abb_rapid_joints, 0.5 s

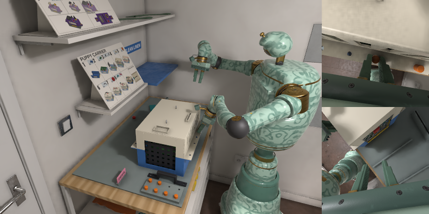R joints 87 43 -54 110 -140 137 143, 442 -182 1242, 16 19 -97, 77 -64 0, 31. L joints 81 32 -93 119 83 -97 104, 433 74 1028, 38 -10 -92, -27 -96 -1, 17. Torso joints 424. Base. Camera 564 1175 1728, 8 -89 -45, -100 -8 -1
T_ROB_R: MoveAbsJ [86.6,42.7,-53.9,109.8,-140.1,136.8,143.5], vmax, fine, tool0;
T_ROB_R: g_MoveTo 30.5;
T_ROB_L: MoveAbsJ [80.6,31.8,-92.7,119.0,82.5,-96.7,104.0], vmax, fine, tool0;
T_ROB_L: g_MoveTo 16.6;
Set_torso [423.9];
Set_base [0.0,0.0,0.0];

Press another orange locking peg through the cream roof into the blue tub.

T_ROB_R: MoveAbsJ [86.7,42.7,-54.0,109.8,-140.0,136.9,143.5], vmax, fine, tool0;
T_ROB_L: MoveAbsJ [80.8,31.7,-92.8,118.7,83.8,-96.8,103.8], vmax, fine, tool0;
T_ROB_L: g_MoveTo 0.0;
Set_base [0.1,0.1,0.0];
